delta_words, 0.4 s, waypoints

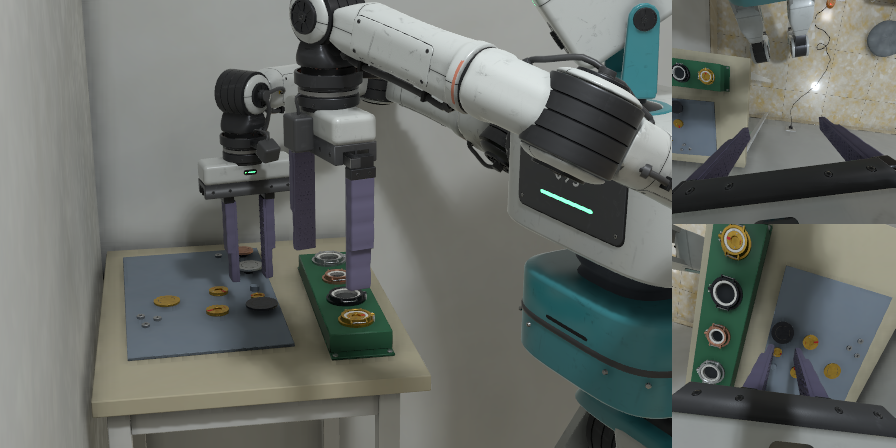R -127 557 1515, 1 100 -1, -95 1 -31, 37. L -10 401 1130, 0 100 0, 42 0 -91, 128. Base. Camera 1414, 0 31 95, 100 1 0

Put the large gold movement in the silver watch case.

R left 51 down 15 away 43 ccw 23 tipleft 1 L right 0 B500500500
